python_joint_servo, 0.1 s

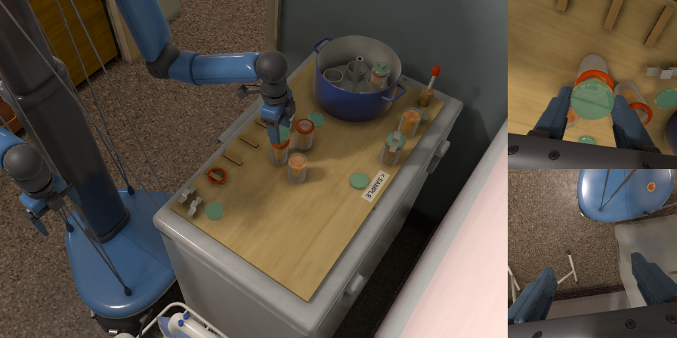R joints 0 -44 139 0 -95 0, 174 -216 953, 0 0 -100, 0 100 0, 94. L joints 12 6 108 0 -106 -3, 478 302 984, 13 2 -99, -17 99 0, 52. Torso joints 807. Base. Camera 922 -406 2000, -34 46 -82, 81 59 -1
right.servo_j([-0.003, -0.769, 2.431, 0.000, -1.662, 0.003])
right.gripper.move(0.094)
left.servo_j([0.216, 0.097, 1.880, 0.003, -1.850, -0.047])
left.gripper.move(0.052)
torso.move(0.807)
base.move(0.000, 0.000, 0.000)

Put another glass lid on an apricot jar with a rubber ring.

right.servo_j([-0.001, -0.769, 2.431, 0.000, -1.662, 0.001])
left.servo_j([0.215, 0.089, 1.854, 0.003, -1.817, -0.046])
left.gripper.move(0.042)
